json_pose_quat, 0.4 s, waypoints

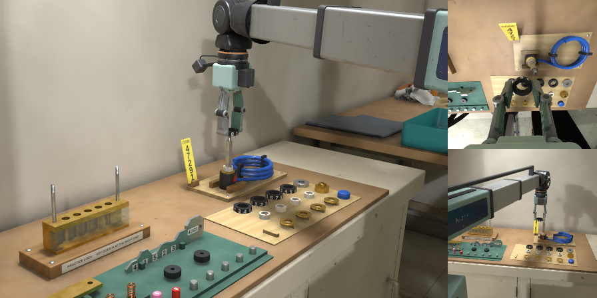R 810 -301 160, 0 0 -100, 0 -100 0, 37. Base. Camera 159 579 412, 58 -77 -27, -79 -61 4
{"arm": {"position": [0.810, -0.301, 0.160], "rotation": [0.001, -1.000, 0.001, 0.000], "gripper": 0.037}, "base": [0.000, 0.000, 0.000]}

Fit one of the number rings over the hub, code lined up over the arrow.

{"arm": {"position": [0.828, -0.328, 0.159], "rotation": [0.000, -1.000, 0.017, 0.000], "gripper": 0.027}}
